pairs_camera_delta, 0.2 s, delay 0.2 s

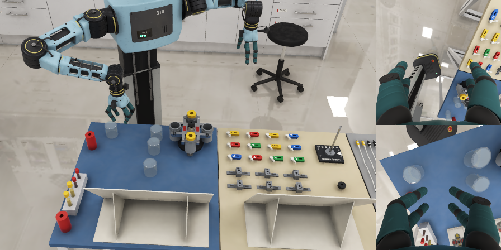R -287 -33 1591, 0 73 68, 95 21 -22, 39, tips 19 -28 131, 19 28 131, -19 28 131, -19 -28 131. L 274 -334 1715, -2 73 68, 21 67 -71, 112, tips 19 66 131, 19 -66 131, -19 -66 131, -19 66 131. Base. Camera 1226, 2 -73 -68

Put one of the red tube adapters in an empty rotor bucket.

R: position x=-123 y=+29 z=-12 rotation rx=-0.1 ry=+9.0 rz=+9.6 grip=+1 thumb thumb_x=+0 thumb_y=+0 thumb_z=+0 index index_x=+0 index_y=+0 index_z=+0 middle middle_x=+0 middle_y=+0 middle_z=+0 ring ring_x=+0 ring_y=+0 ring_z=+0 | L: position x=+0 y=+0 z=+0 rotation rx=+0.0 ry=+0.0 rz=+0.0 | base forward=+0 left=+0 turn_left=+0.0
